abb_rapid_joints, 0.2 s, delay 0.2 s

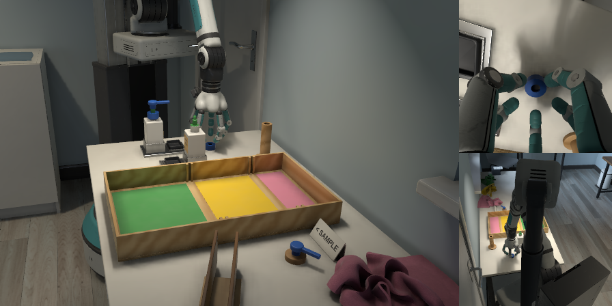R joints 10 42 112 -1 25 -39, 529 -81 47, 0 -1 -100, 87 50 0, 49, tips 0 -33 147, 31 -10 146, 19 26 147, -19 26 146, -32 -10 147. Torso joints 686. Base. Camera 1546 -939 543, -68 63 -39, 67 74 3
MoveAbsJ [9.8,42.2,112.4,-0.6,25.3,-38.9], vmax, fine, tool0;
g_MoveTo 49.4;
Set_thumb [0.0,-32.9,146.8];
Set_index [31.5,-10.0,146.3];
Set_middle [19.2,26.5,146.7];
Set_ring [-18.9,26.3,146.1];
Set_little [-31.5,-10.1,146.7];
Set_torso [685.8];
Set_base [0.0,0.0,0.0];

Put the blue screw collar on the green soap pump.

MoveAbsJ [9.8,42.7,112.2,-0.5,25.1,-39.1], vmax, fine, tool0;
g_MoveTo 49.7;
Set_thumb [0.0,-33.4,146.7];
Set_index [31.6,-10.0,146.2];
Set_middle [19.3,26.5,146.6];
Set_ring [-19.1,26.4,146.1];
Set_little [-31.4,-9.7,146.7];
